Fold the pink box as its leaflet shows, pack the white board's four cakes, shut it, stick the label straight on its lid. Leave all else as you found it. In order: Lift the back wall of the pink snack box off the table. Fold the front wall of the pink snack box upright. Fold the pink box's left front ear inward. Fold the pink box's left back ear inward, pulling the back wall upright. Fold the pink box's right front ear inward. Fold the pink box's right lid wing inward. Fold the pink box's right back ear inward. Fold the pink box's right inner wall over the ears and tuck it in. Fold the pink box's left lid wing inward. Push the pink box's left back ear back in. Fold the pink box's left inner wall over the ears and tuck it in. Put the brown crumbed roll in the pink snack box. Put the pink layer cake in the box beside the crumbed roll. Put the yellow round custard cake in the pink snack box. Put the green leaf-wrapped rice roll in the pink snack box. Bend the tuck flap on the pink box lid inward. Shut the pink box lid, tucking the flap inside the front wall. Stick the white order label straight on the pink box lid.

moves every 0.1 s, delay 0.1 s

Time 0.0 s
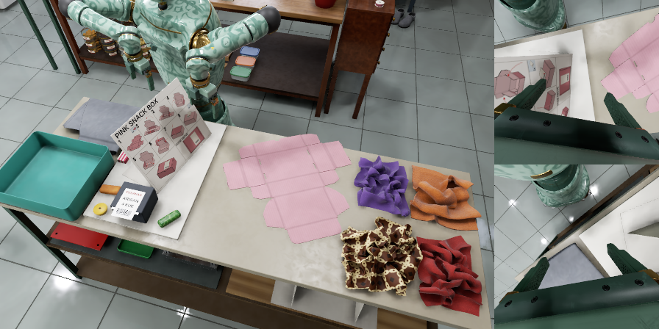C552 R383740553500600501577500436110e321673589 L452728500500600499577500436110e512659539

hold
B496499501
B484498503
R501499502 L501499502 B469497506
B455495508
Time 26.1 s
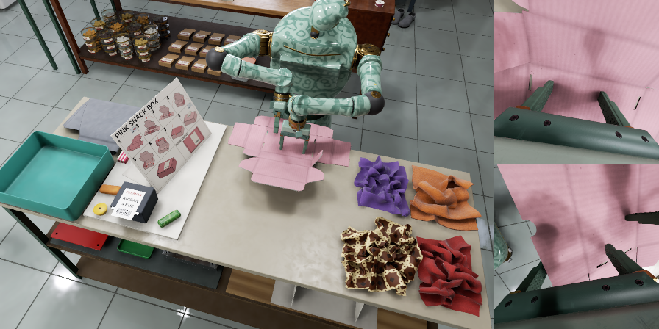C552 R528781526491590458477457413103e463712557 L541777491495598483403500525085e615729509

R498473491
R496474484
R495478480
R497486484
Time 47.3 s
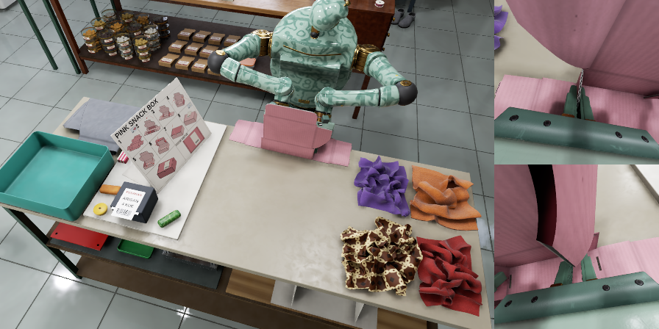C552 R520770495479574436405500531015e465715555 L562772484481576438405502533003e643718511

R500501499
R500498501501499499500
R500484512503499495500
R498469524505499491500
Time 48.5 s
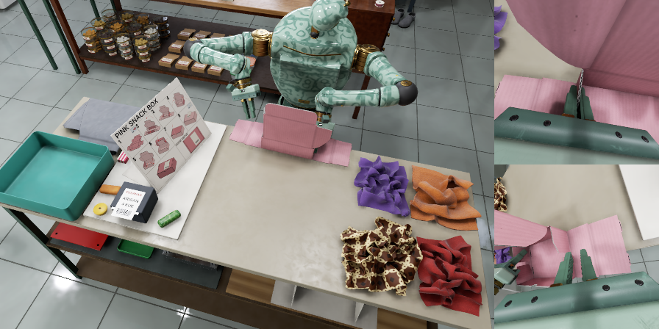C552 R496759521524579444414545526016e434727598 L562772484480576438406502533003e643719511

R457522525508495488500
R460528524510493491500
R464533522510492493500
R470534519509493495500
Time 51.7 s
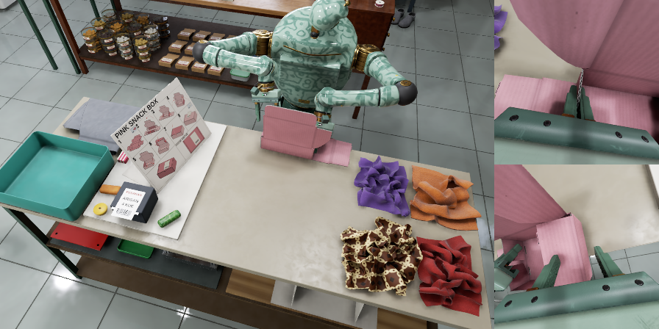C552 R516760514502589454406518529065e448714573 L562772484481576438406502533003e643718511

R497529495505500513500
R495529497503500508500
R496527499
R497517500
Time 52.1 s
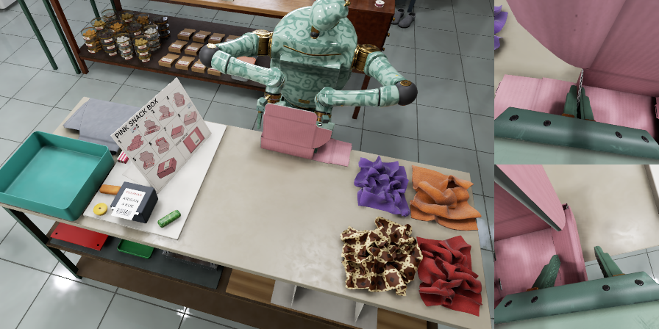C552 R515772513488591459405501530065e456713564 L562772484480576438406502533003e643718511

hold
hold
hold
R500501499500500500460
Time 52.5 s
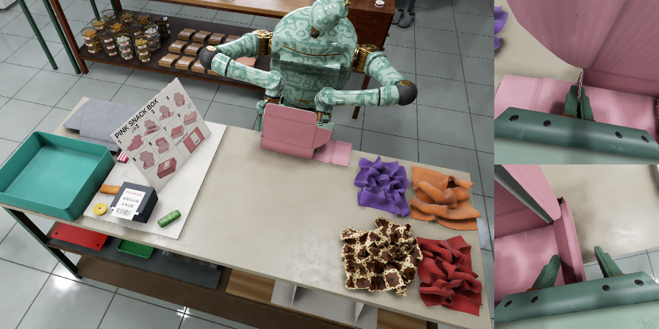C552 R515774513488591459405501530066e455715563 L562772484480576438406502533003e643718511

R500501499500500500460
R499500499500500500460
R497501500501501501482
hold
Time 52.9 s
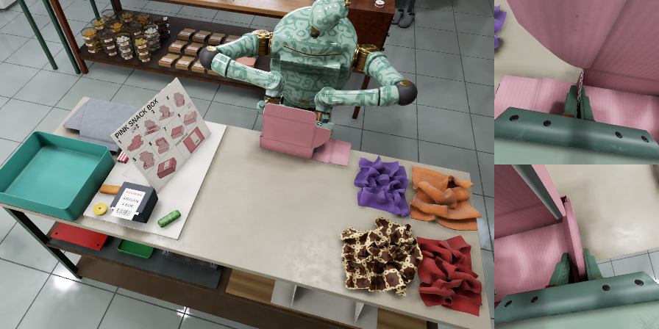C552 R515774513488591459404501530027e456715563 L561772484480576438406502533002e643718511

hold
R498500500500500500500
hold
hold
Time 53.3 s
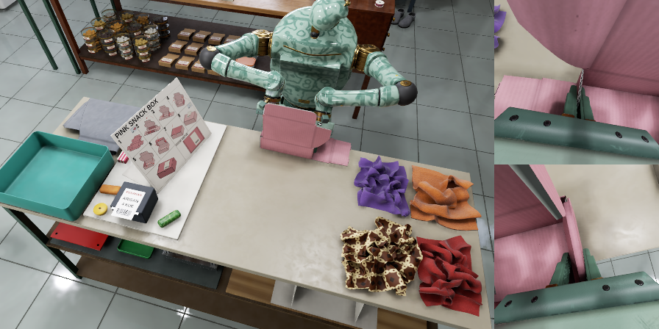C552 R515774513489591459405502530021e456715563 L561772484480576438406502533002e643719511

hold
hold
hold
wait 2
R503502498
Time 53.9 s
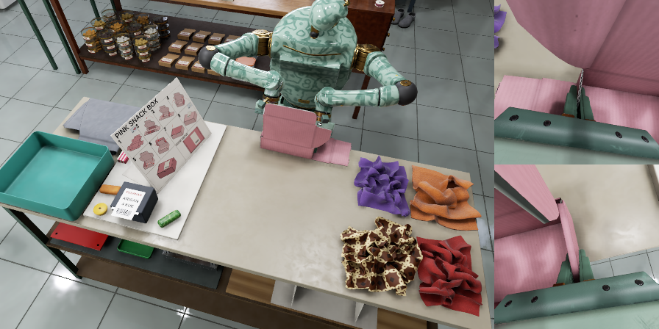C552 R514774513488591459405501530010e455715564 L561772484480576438406502533003e643719511

hold
R503504498
R503507498
R503510498
R503513498
R503514498501500500500
hold
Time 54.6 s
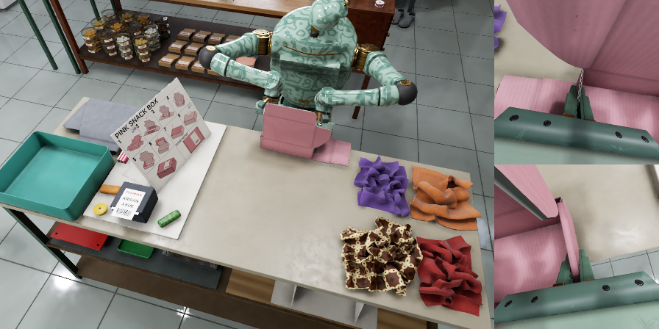C552 R514775513487590459405500530011e455716564 L561772484480576438406502533003e643719511

hold
hold
R504506498500500499497 L502509498495499497513
R503506498 L502507500
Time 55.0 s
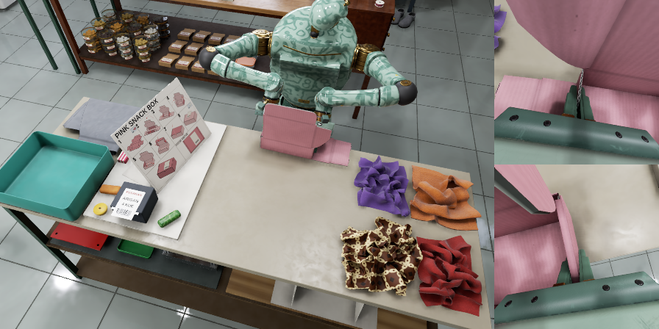C552 R514776513487590459405500530010e455716563 L561772484480576438406502533003e643719511

R503507498501500500500 L504499507
R501507499501500501500 L507487515495500499500
R500507499501501501500e503499497 L512476516495506502500
R500508500501501501500e503499497 L516467509496514504500
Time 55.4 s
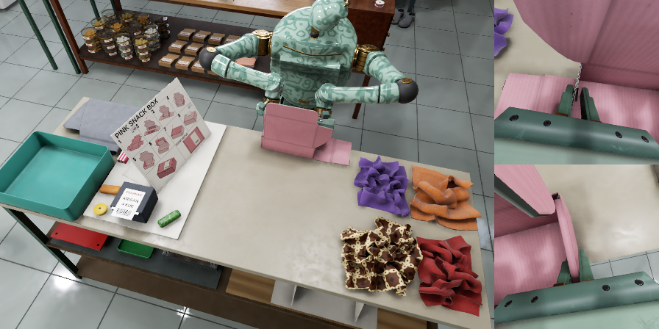C552 R514776513487590459404499529009e455716563 L564768488481574436406505534016e643716512

L522467499496523505500
L527468491496530506500
L530469489496534507500
L528469487495533508500
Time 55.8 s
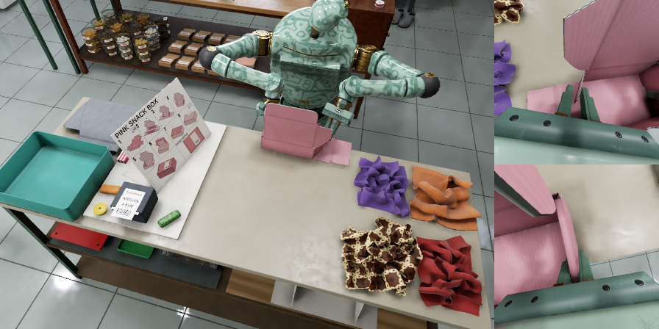C552 R514776513487590459404499529009e456715563 L573755488454569444424502565016e667718521

L520473478493528511500
R499508500 L511480469492521513500
L500488463493514513500e501511500
L490494461493509513500e491509490
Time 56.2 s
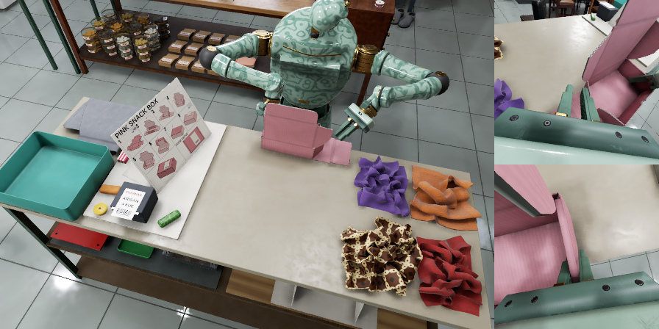C552 R514776513487590459404499529009e456715563 L580744478426554460453500588016e684725533

L478498469495505509500
L471501479
L475500494
L485501506
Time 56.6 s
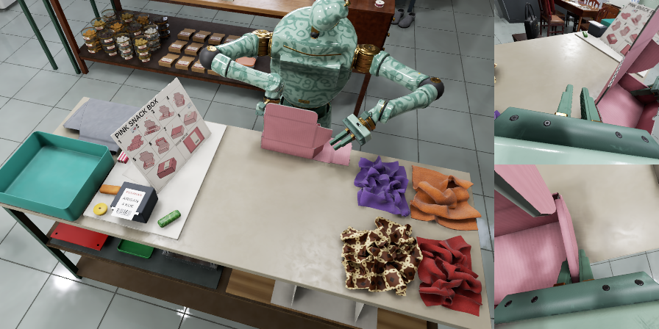C552 R514776513487591460404499530009e456715563 L571743467418544463459500591016e677727527

L493501522501499498500
L495501534502496495500
L488502538505490492500
L480503535507483490500
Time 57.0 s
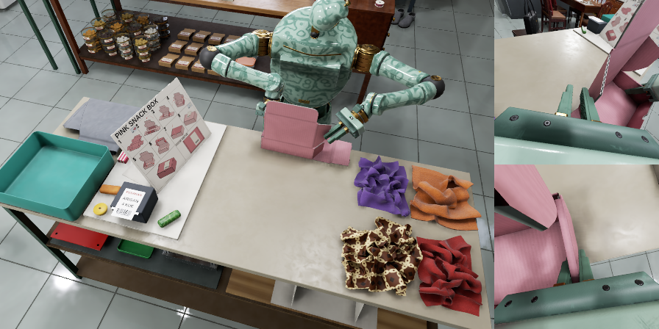C552 R514776513487590459404499530009e456715563 L568743477422549460455500589015e677725527

L475503528508477489500
L473504522509472489500
L472504514509469490500e431457478
L472504507509468492500
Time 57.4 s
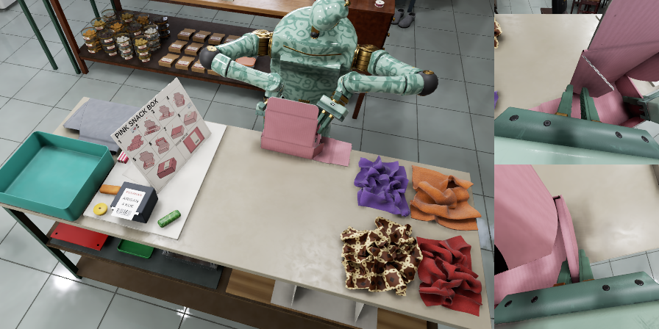C552 R514776513487590459405499530009e456715563 L559745488448564444427499568015e663713520

L474503498508471494500
L479503493506476496500
L493503500503490498500
L509503510500505500500
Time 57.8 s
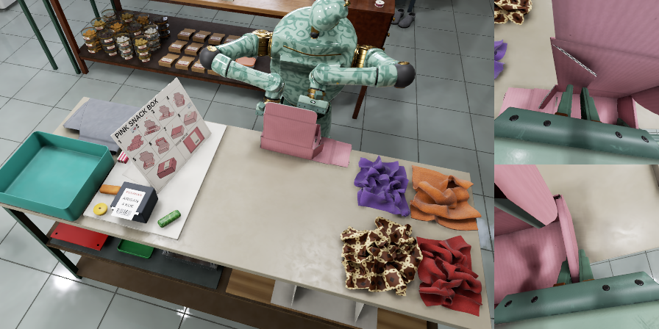C552 R514776513486591460405499531009e456715563 L549746488476573437407500536015e636701516

L527502513497517502500
L537504512496523503500
L542507505499520505500
L543510498504514507500
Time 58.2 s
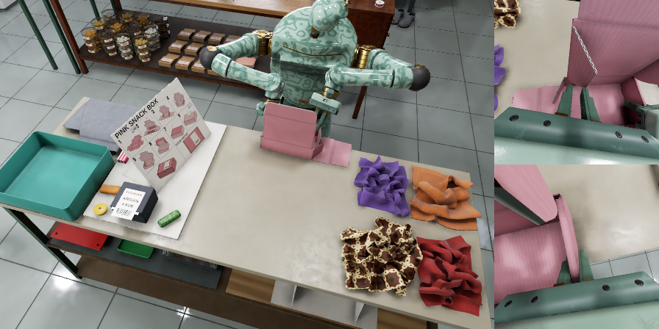C552 R514776513486591460405499530009e456715563 L561747493458570442418499557016e652705518

L537513492514502509500
L530516488522491510500e530518516
L524517486527485511500
L522518485528483511500
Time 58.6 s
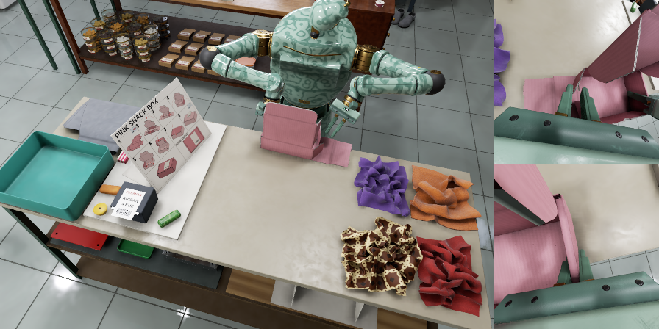C552 R514776513486590460405499530009e456715563 L576753489449574457419475553016e673717526

L514521483524487508500
L505524480519493505500
L494527477514498502500
L486528477510502500500
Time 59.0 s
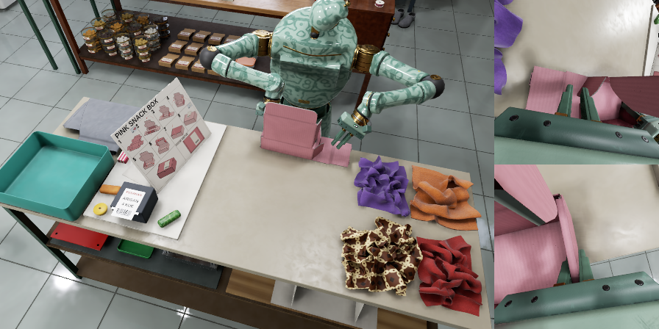C552 R514776513486591460405499530009e456715563 L580763480446581477417452527016e674725525

L480522489
L479513504499500497500
L479504518492497494500
L478498526487496492500
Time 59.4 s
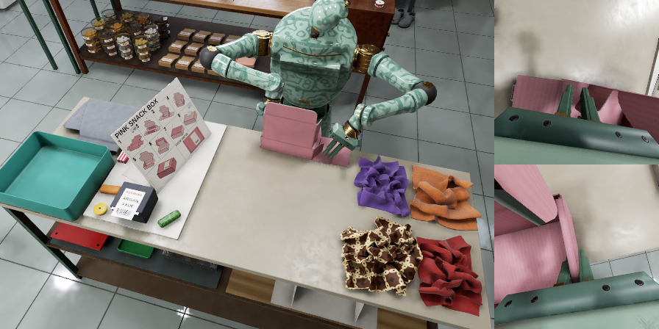C552 R514776513486591460405499530009e456715563 L573770479448583479415454527016e667726520

L475497526482495489500
L472497519479495486500
L468497508478496484500e442468484
L467498499479498484500e435469488
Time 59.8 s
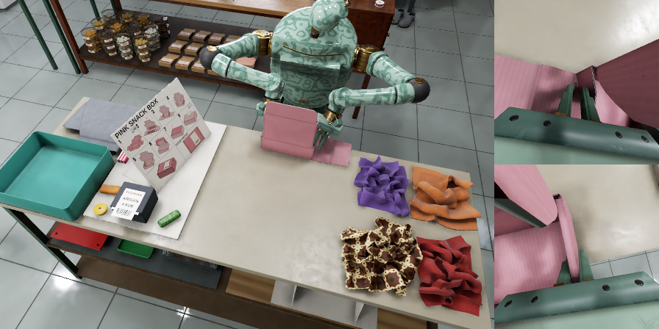C552 R514776513486590460405499530009e456715563 L562769488465581453407477530015e656719515

L472499493484499487500e445478494
L480501491489499490500e458487498
L489501494e477493500
L496501498498500498500e492498500
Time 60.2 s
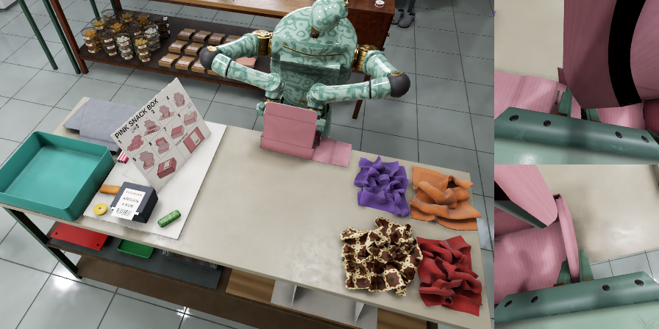C552 R514776513486591460405499531009e456715563 L552768486479574436405500530015e633709512

hold
hold
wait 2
L499501499
L499501498
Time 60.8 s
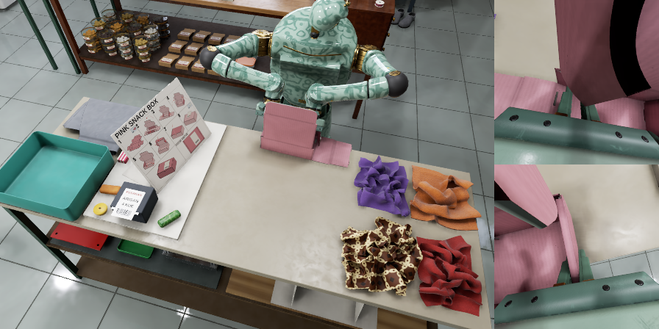C552 R514776513486591460405499531009e456715563 L551769486480574436405500531015e631708512

hold
hold
hold
L507482510505501502500
L516466520511501505500
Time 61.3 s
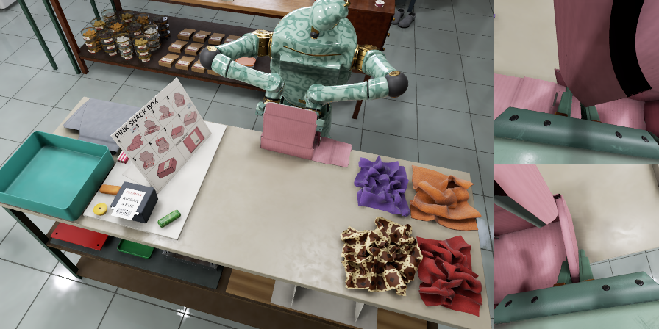C552 R514776513486591460405499531009e456715563 L551769485479574436405500531016e631709512

L529465521514501510500
L539476516516502513500
L547491510518503514500
L548504507518504513500
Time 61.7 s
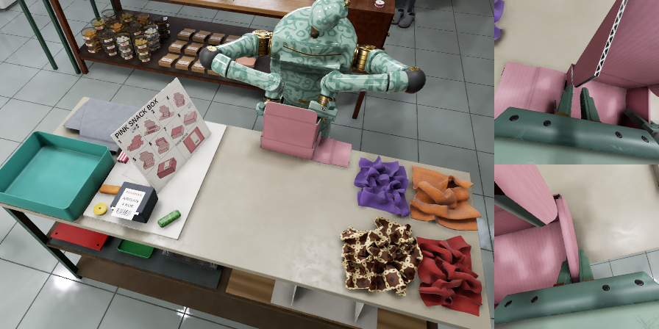C552 R514776513486591460405499530009e456715563 L562756493468581451407482531016e652708517

L538519505517504510500
L524529505515504508500
L504530506511503505500e511517505
L489524508508502503500
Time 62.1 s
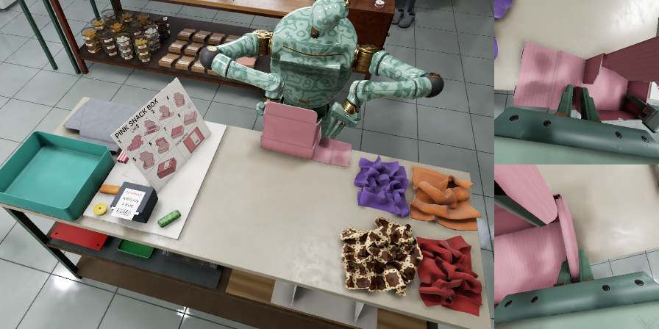C552 R514776513486590460405499530009e456715563 L578762496453584473413461530016e674721525

L480514508
L482505507502501501500
L501498501501501502500
L525495494502501503500
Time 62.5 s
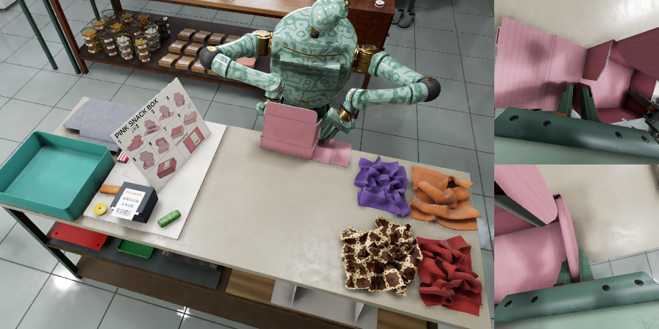C552 R514776513486591460405499530009e456715563 L572769499450584481415456528015e670724522

L543494489504501505500
L552495487505501506500
L554501489505502504500
L554509492506503503500
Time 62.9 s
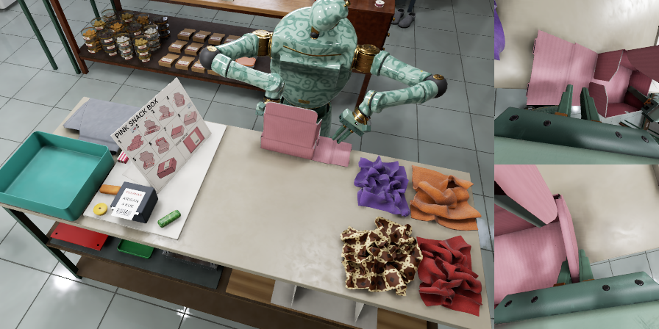C552 R514776513486590460405499530009e456715563 L588767495444582485418449527016e683727533

L553516494507504502500
L549521496507504501500
L533529499505503500500
L513536502503502499500
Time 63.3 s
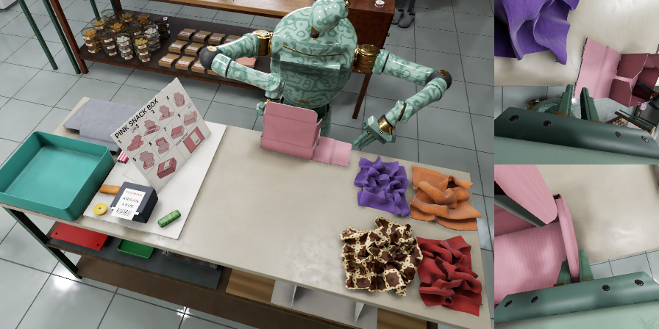C552 R514776513486590460405499530009e456715563 L609772493440580496422443526016e693731545

L493538506502501499500e497504495
L480549509
R500502497501500500500 L500503497500500500500
hold
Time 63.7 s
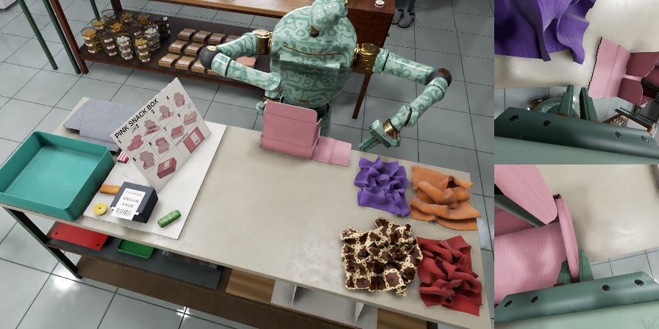C552 R514776513486590459405499530009e456715563 L613776493439579496423443528013e694732547

hold
hold
hold
R500503499 L502502500
R500504499 L503501503500499499497
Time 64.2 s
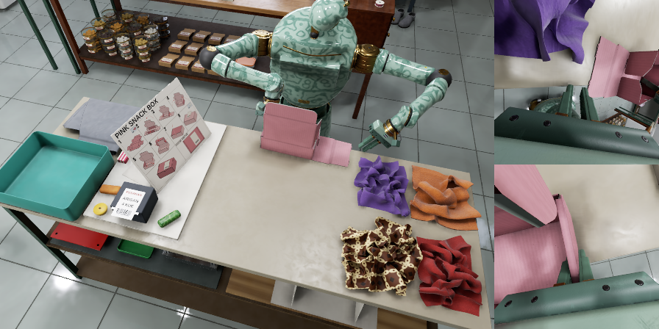C552 R514777513487591460405499530009e456715563 L613776493439579497424442528014e695732548

R500505499 L503501506
R500506499 L501502508
L499509506501500499500
L497517503502500499500
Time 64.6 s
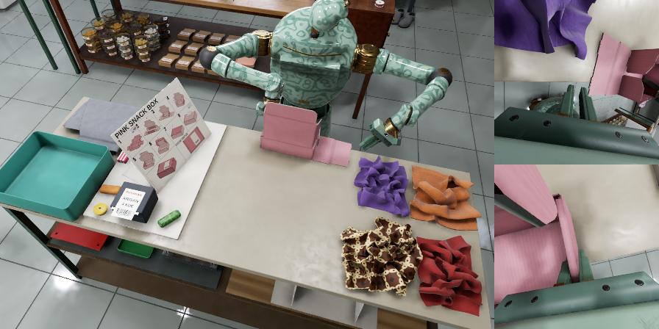C552 R514777513487591460405499530009e456715563 L614776495439579496423442528011e696732550

L494523502502500498500
L492525502502500498500
L485524504502500499500
L478521506
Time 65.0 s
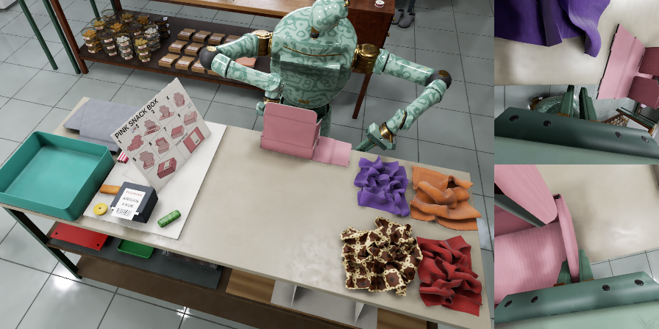C552 R514777513487591460405499530009e456715563 L612785496441581498422443526011e695734548

L477508506
L482493504
R500507499 L487475500
L489461497e495488493
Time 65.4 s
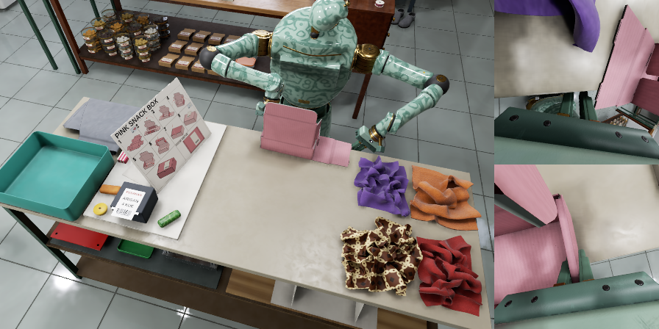C552 R514777513487591460405499530009e456715563 L603788498441581499422443525011e692735543

L485456496e492485489
L480456495
L475459494497498498500
L471461494494497497500
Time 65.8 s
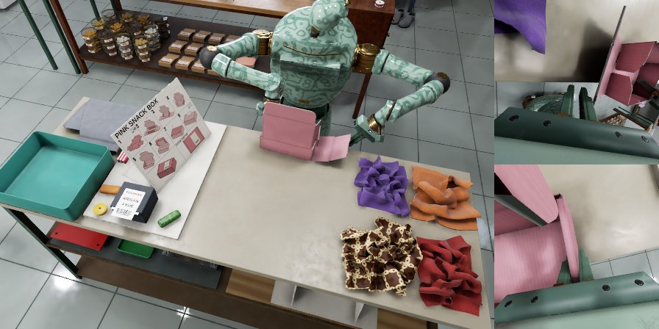C552 R514777513486591460405499531009e456715563 L597771497441581499422443525011e689730539

L466465497492496496500
L463469498490495495500
L461474502488495495500
L462478504488495495500
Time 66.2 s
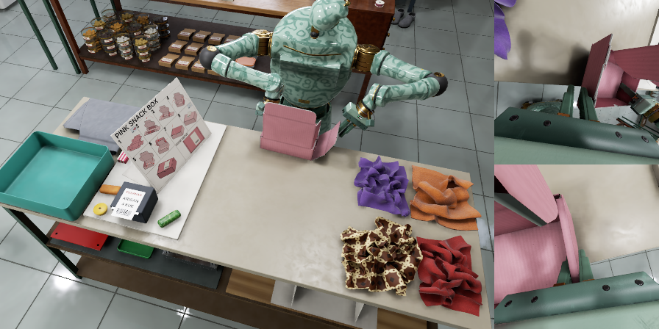C552 R514777513486591460405499531009e456715563 L584756496447584486417451526011e679723529

L475487504493497497500
L491495501
hold
hold
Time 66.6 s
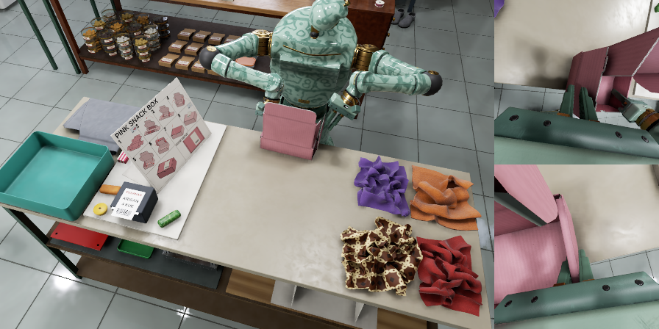C552 R514777513487591460405499531009e456715563 L573750497452584475413459527011e670717523

L496508498497500498540e496497498
L491516497495499495540e487495493
L484517499494499490540e473488487
L478517502494500485520
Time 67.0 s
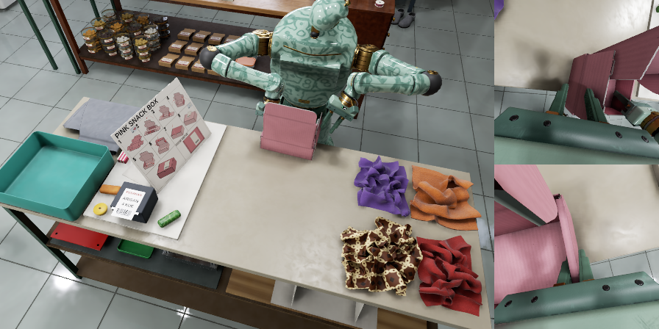C552 R514777513486591460405499531009e456715563 L572753496456585470411464528052e665714521

L479521502494500481500
L485523500494500480500
L493527497494500482500
L500529495496500486500
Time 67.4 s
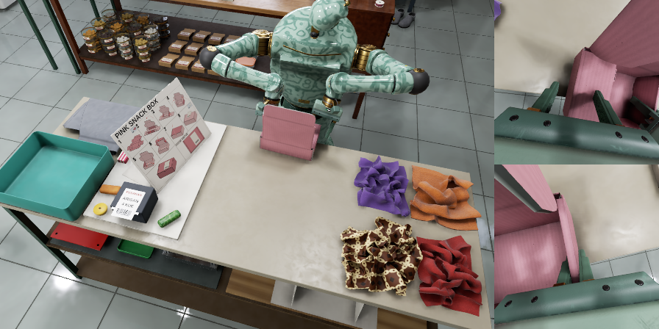C552 R514777513486591460405499531009e456715563 L565761497476590463406487530065e650708516

L504529496498500493500
L503527497
L502518498500500499500
hold
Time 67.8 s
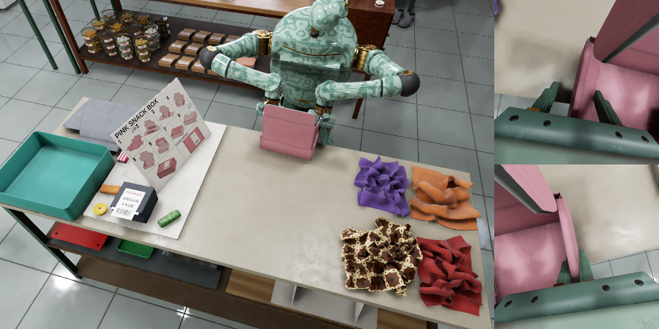C552 R514777513486591460405499531009e456715563 L565772496487591460405500531065e643710513

hold
hold
L500500500500500500460
L500500500500500500460
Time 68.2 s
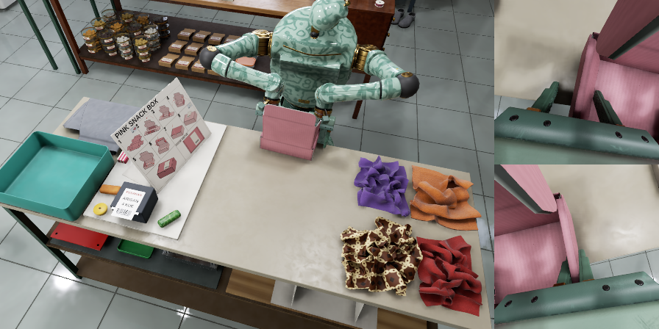C552 R514777513486591460405499531009e456715563 L565774496488591460405501531066e642711513

L500500499500500500460
L504501498500499499482
L501502499
hold
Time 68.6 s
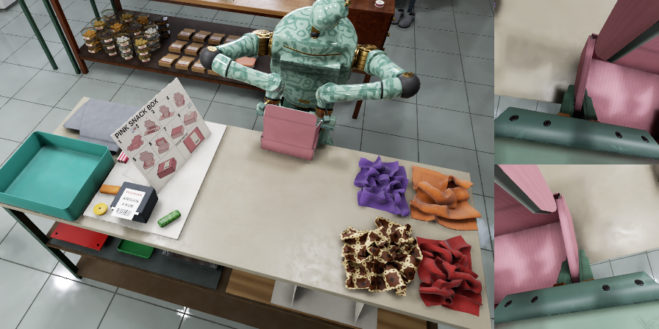C552 R515777513486591460405499531009e456715563 L566773496487591460405500530009e643711513

hold
hold
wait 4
L498503500
L498506500
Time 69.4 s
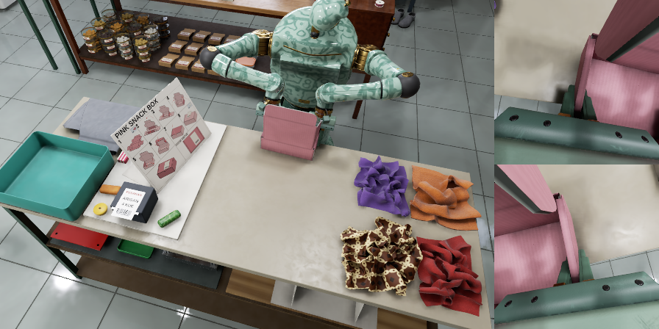C552 R515777513487591460405499531009e456715563 L566773496488591460405500531009e643710513

L498509500
L498512500
L499512500
hold
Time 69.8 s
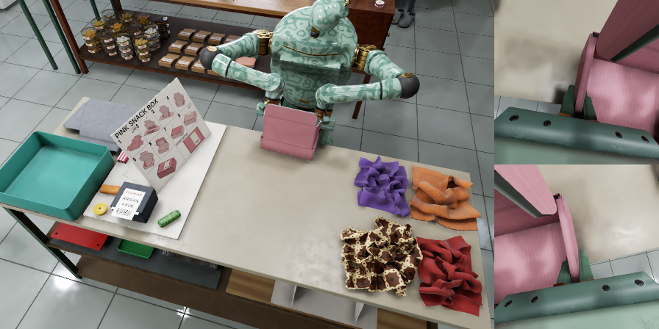C552 R515777513487591460405499531009e456715563 L565775496487591460405500531010e643711513

hold
hold
hold
R499506500500499501526 L499504499500500500497
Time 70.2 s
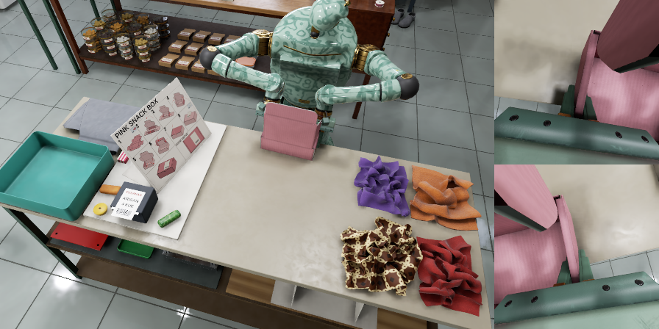C552 R515777513487591460405499531009e456715563 L565776496487591460405500531009e643712513

R499503501 L500504498
R500492502 L500503497500499499500
R502478506499500500500
R502463511 L501503499
